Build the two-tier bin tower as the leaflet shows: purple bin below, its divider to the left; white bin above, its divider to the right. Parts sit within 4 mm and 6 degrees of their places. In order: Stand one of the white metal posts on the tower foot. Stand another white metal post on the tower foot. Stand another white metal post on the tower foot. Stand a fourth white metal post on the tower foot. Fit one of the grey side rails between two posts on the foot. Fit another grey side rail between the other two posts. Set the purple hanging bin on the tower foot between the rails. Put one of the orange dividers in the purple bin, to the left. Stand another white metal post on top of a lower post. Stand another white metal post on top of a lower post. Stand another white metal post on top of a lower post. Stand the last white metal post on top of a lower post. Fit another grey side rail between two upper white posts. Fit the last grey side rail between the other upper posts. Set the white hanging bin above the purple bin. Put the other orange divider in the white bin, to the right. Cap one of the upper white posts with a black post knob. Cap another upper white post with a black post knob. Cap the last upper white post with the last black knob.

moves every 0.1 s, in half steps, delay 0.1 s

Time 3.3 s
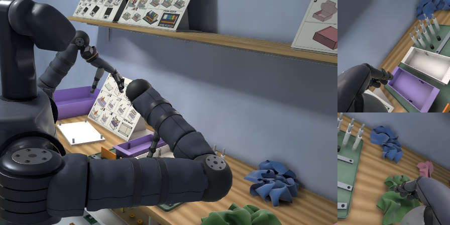C518 R510604466500600500593500538096t515488623i521606624m504606625r487607622l472604602e529581392 L446585562500600500407500463096t515512623i521394624m504394625r487393622l472396602e376600544

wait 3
Re500496498 Le498500496
R500502500e500492496 Le498498494
Re500492496 L500502498e496498492
Re500492496 Le496498490
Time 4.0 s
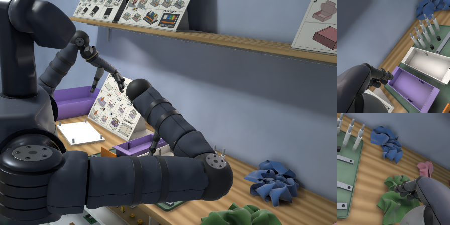C518 R510604466500600500593500538096t515488623i521606624m504606625r487607622l472604602e529580392 L446585563500600500407500463096t515512623i521394624m504394625r487393622l472396602e376599543

Re500488494 Le496496488
Re500486494 Le496494486
Re500486494 Le494494484
Re500484492 Le494492484
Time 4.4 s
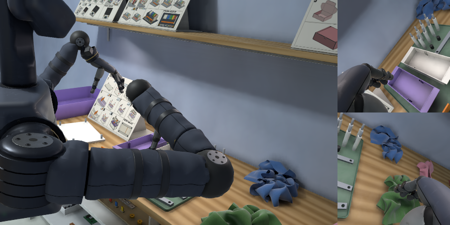C518 R510604466500600500593500537096t515488623i521606624m504606625r487607622l472604602e529577391 L446585562500600500407500463096t515512623i521394624m504394625r487393622l472396602e375598540

Re500482492 L500502500e492492482
Re498482492 Le492490480
Re498482492 Le494488478
Re498480492 Le492486478
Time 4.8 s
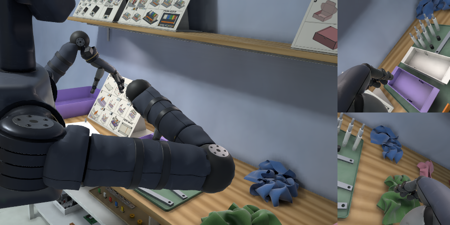C518 R510604466500600500593500537096t515488623i521606624m504606625r487607622l472604602e529573389 L446585562500600500407500463096t515512623i521394624m504394625r487393622l472396602e373595536

Re498480492 Le492486478
Re498480492 Le494486478
Re496480492 Le494484478
Re496480492 Le492484476
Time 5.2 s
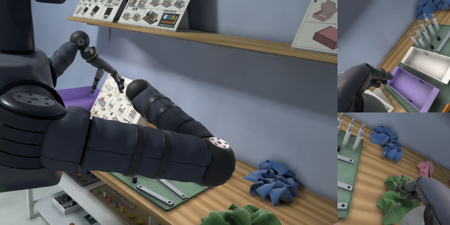C518 R510604466500600500593500538096t515488623i521606624m504606625r487607622l472604602e528569388 L446585562500600500407500463096t515512623i521394624m504394625r487393622l472396602e372592532

Re496480494 Le492482476
Re496478494 L500498500e492482476
Re496478494 Le494480476
R500498498e496480494 Le494482480
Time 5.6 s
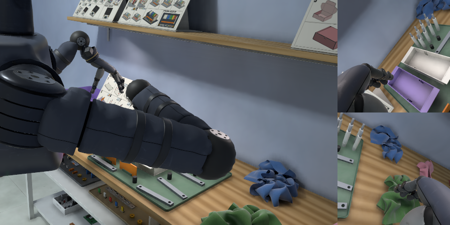C518 R510604466500600500593500537096t515488623i521606624m504606625r487607622l472604602e527564386 L446585562500600500407500463096t515512623i521394624m504394625r487393622l472396602e370588526

Re496486496 Le494486484
Re498488496 Le496488486
Re498488498 Le496488488
L500498500
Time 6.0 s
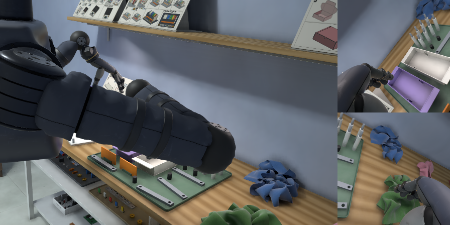C518 R510604466500600500593500538096t515488623i521606624m504606625r487607622l472604602e527561386 L446585562500600500407500463096t515512623i521394624m504394625r487393622l472396602e369585523

Re498494498 Le498494496
R500498500
hold
hold
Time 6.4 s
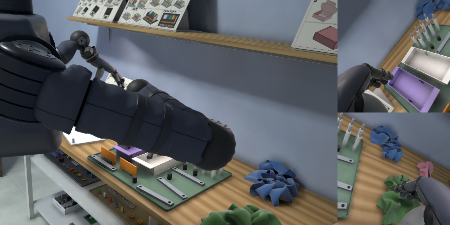C518 R510604466500600500593500537096t515488623i521606624m504606625r487607622l472604602e527560385 L446585563500600500407500463096t515512623i521394624m504394625r487393622l472396602e369584523

hold
B500500501
B500500509
B500500523
L496500500 B500500538
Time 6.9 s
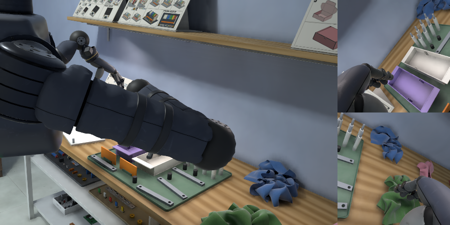C518 R510604467500600500592500539096t515488623i521606624m504606625r487607622l472604602e527560389 L443585563500600500408500461096t515512623i521394624m504394625r487393622l472396602e366584521

R496500502 B500500551
R496500504 B500500561
L496498500 B500500568
B500500571
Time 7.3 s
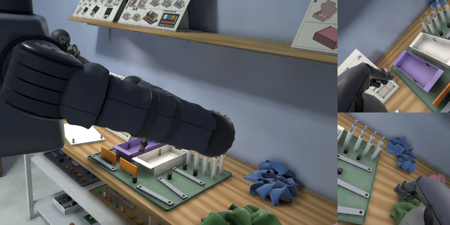C518 R499604483500600500585500553096t515488623i521606624m504606625r487607622l472604602e530560409 L418585566500600500415500447096t515512623i521394624m504394625r487393622l472396602e347584511

B500500571
B500500568
B500500562
B500500553
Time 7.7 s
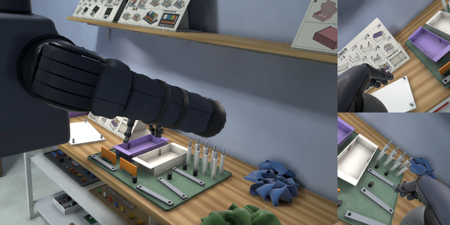C518 R483604499500600500572500570096t515488623i521606624m504606625r487607622l472604602e528560433 L386585563500600500428500430096t515512623i521394624m504394625r487393622l472396602e329584495

L502500500 B500500541
R502498498 B500500526
L504498500 B501500511
R504500498 L506498500 B507500502
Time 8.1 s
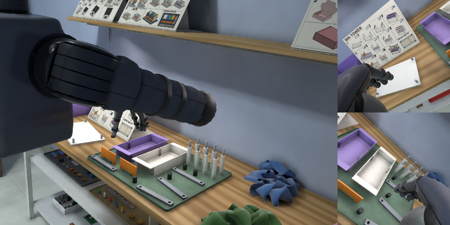C518 R473604506500600500563500577096t515488623i521606624m504606625r487607622l472604602e526560444 L370585560500600500436500423096t515512623i521394624m504394625r487393622l472396602e322584488

B519500498
B534500498
B546500498
B554500498
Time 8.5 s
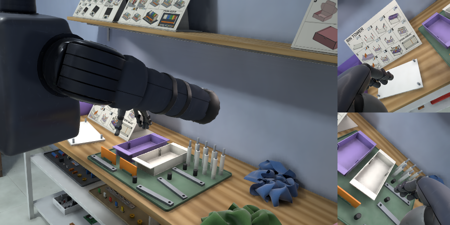C518 R479604513500600501564499577096t515488623i521606624m504606625r487607622l472604602e535560453 L377585567500600500436501423096t515512623i521394624m504394625r487393622l472396602e331584498

B559500498
B558500498
R500498496 B553500498
B544500498
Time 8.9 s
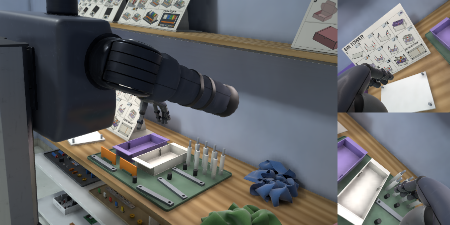C518 R497604533500600500564500577096t515488623i521606624m504606625r487607622l472604602e550560471 L394585588500600500436500423096t515512623i521394624m504394625r487393622l472396602e347584518

B533500499
B518500499
hold
hold
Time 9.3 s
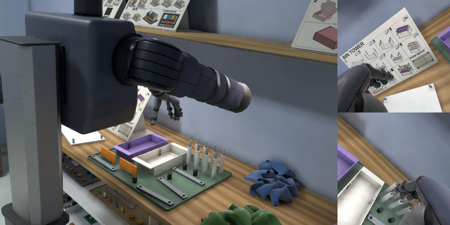C518 R505605542500600500564501576096t515488623i521606624m504606625r487607622l472604602e557560478 L403586598500600499436499424096t515512623i521394624m504394625r487393622l472396602e353584525

hold
hold
hold
hold
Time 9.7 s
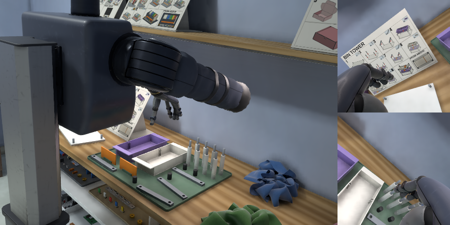C518 R504604541500600500564500576096t515488623i521606624m504606625r487607622l472604602e556560478 L402585596500600500436500424096t515512623i521394624m504394625r487393622l472396602e353584525

Lr500502500
Li501500500m501500500r500520501l501508504
Li502500500r501552487l503537506
Li502500500m502500500r502562458l507561486
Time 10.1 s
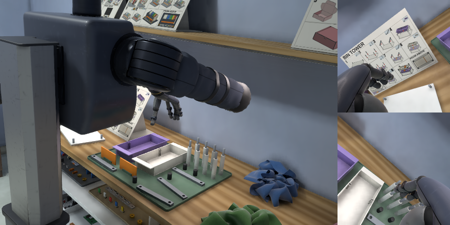C518 R504604541500600500564500577096t515488623i521606624m504606625r487607622l472604602e556560478 L402585596500600500436500424096t515512623i522395624m504394625r487406623l472401605e353584525

Lr502542447l506554460
Lr502515460l505527456
Lr501502486l501504474
Lr500500498l500500491
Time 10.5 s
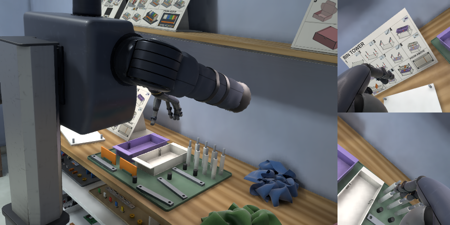C518 R505604541500600500564500577096t515488623i521606624m504606625r487607622l472604602e556560478 L402585596500600500436500424096t515512623i523394624m506394625r490460569l479462567e353584525

R504500496 L504500498t500496501i501507501m500504500r500500497l500499494
R524506484500502500500 L528508496500504500500t500488501i501515501m500512500r500499497
R548512466 L556514491500508500500t500489501i500514501m500512500
R570516449500504500500 L582520485500512500500t500487500i500511500m500512500
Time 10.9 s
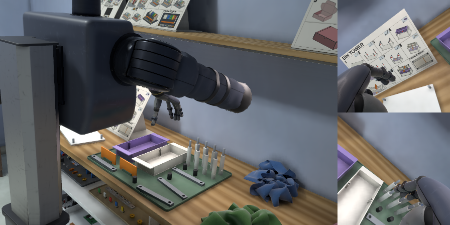C518 R508605539500600500565500576096t515488623i521606624m504606625r487607622l472604602e560561473 L406586596500600500434500425086t515504624i524406626m506402625r490460566l479461560e353584526

R581518441500506500500e555494415 L596522481500514500500t500488500i500511500m500512500
R583520435e553490405 L600524481500516500500t500487500i500511500m500512500
R581520433500504500500e547490398 L600526481500516500500t500487500i500511500m500512500
R577520431500506500500e539490394 L600528483500514498500t500489500i500512500m500512500
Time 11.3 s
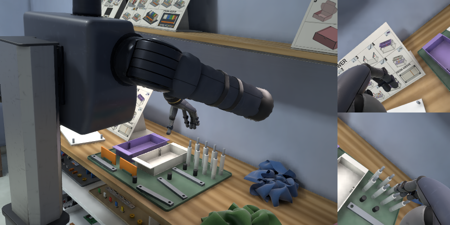C518 R525609526500600500567500574096t515488623i521606624m504606625r487607622l472604602e572559452 L426592592499600499426499433057t515490624i524419626m506417625r490460566l479461559e356583534

R575520429500506500500e531486392 L600526483502514498500t500490500i500505500m500512500
R575520427500506500500e525482390 L600526481502516498500t500492500i500506500m500505500
R573520425 L602524481500516498500t500498500m500505500
R569520423500504500500 L602526481500514498500t500497500e568524541
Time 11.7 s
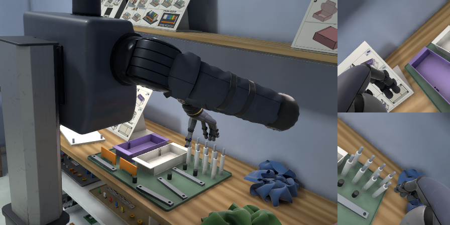C518 R542613510500600501570499571096t515488623i521606624m504606625r487607622l472604602e577556428 L448598588499600500419499441035t515478624i524428626m506428625r490460566l479461559e365583545

R567522419498506500500 L602526483500514498500t500497499i500503499m500504499r500500499e578534531
R565522417500506500500 L602526483500516498500t500498500i500501500m500501500r500500499e584534525
R561520415500506500500 L600526483500516498500r499500500e586532521
R559520415500506500500 L600526481502516498500i500499500r500500501
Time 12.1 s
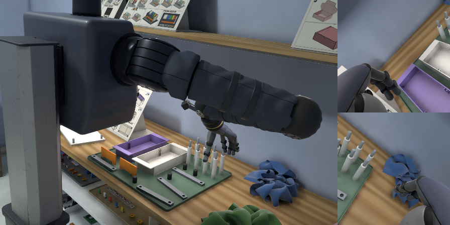C518 R556618493500600500573500568096t515488623i521606624m504606625r487607622l472604602e575549403 L470603584499600499413499451029t515476624i524431625m506431625r490460566l479461559e383590551

R557520413500506500500 L600526481502514500500
R555520411500506500500 L600526483500514500500
R551520409 L600526483500516498500
R549520408500504500500 L600526483500516498500
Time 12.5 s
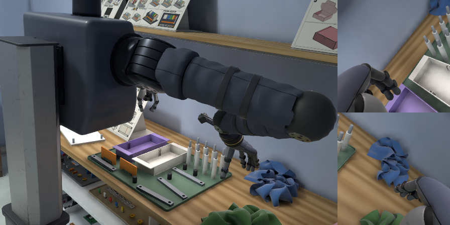C518 R568623474500600500576500565096t515488623i521606624m504606625r487607622l472604602e568541383 L492609580499600500408499461030t515476624i524431625m506431625r490460566l479461559e402594554

R545518410500506500500 L600526481500514498500
R537516424500506500500 L600526481500514498500
R527512444 L600526483502514498500
R516506470 L600526485502514498500
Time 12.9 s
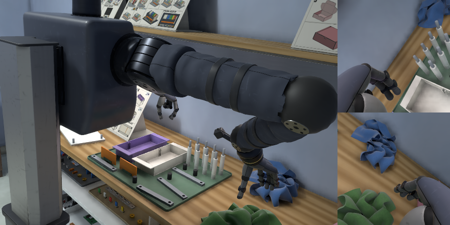C518 R577626456500600500578500563096t515488623i521606624m504606625r487607622l472604602e560533372 L514615576499600499404499472030t515476624i524431625m506431625r490460566l479461559e421594553

R504502490 L600526483500516500500
L600526483500516500500
L596528483500514498500
L574536487500512498500
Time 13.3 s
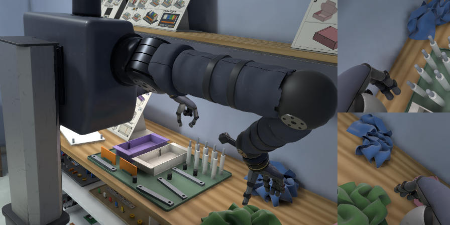C518 R579627453500600500578500563096t515488623i521606624m504606625r487607622l472604602e560532372 L535621573499600500401499483030t515476624i524431625m506431625r490460566l479461559e440590551

L548538492500508498500
L524526496
hold
hold
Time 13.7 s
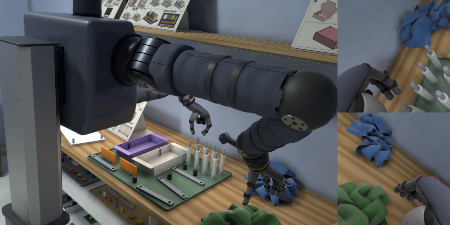C518 R579627453500600500578500563096t515488623i521606624m504606625r487607622l472604602e560532372 L545627571499600500401499488030t515476624i524431625m506431625r490460566l479461559e445589549

hold
L498522502
L498544502
L498558500
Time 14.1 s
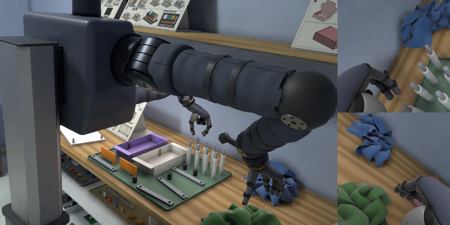C518 R578627453500600500578500563096t515488623i521606624m504606625r487607622l472604602e560532372 L545630571500600500401499488030t515476624i524431625m506431625r490460566l479461559e445590548

L498560502
L498560500
L500556500
L500548500
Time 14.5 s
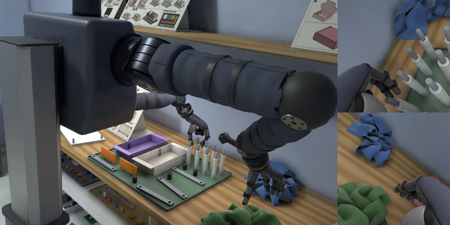C518 R578627453500600500578500563096t515488623i521606624m504606625r487607622l472604602e560532372 L544643571499600499401499488030t515476624i524431625m506431625r490460566l479461559e446592545

L500536500
L500518500
hold
hold
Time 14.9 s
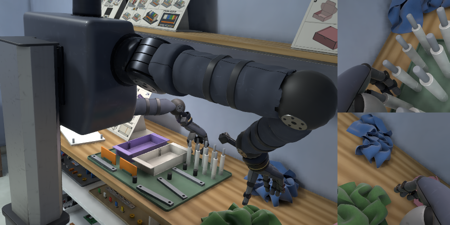C518 R578627453500600500578500563096t515488623i521606624m504606625r487607622l472604602e560532372 L544649571500600500401500488030t515476624i524431625m506431625r490460566l479461559e446593544

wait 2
Lt500491500i500508500m500509500
Lt500488500i500511500m500511500
Lt500494500i500506500m500505500
Lt501491498i499504499m500504498r500500499
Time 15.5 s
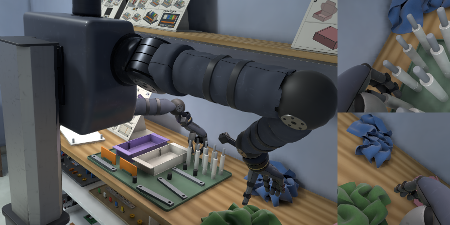C518 R578627453500600500578500563096t515488623i521606624m504606625r487607622l472604602e560532372 L544649571500600500401500488013t515467625i524439625m506439626r490460566l479461559e446593544

Lt502483494i498507497m500508496r500500497l500500497
Lt502480493i498509497m500510496l501500497
Lt502480492i498511497m500510496r500500497
Lt501480492r500500497l501499498
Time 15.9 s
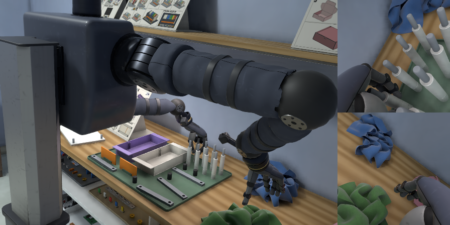C518 R579627453500600500578500563096t515488623i521606624m504606625r487607622l472604602e560532372 L544649571500600500401500488010t516464624i523439625m506440625r490460563l479461557e446593544

Lt501481492i499510496r500500497l500500498
Lt501482493r500500497l500500498
L500486500t501484494m499509496r500500497l500500498
L500458500i498508497l500499498
